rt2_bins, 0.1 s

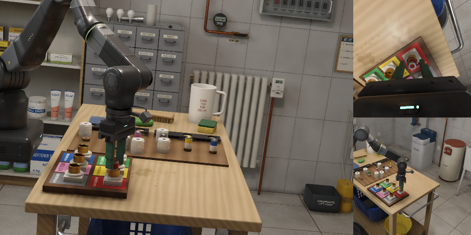R 454 -452 931, 0 0 -100, -48 -88 0, 40. Base. Camera 502 -1957 1447, 7 97 -24, 99 -4 10

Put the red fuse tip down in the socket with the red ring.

0 128 128 130 128 128 128 162 128 128 128
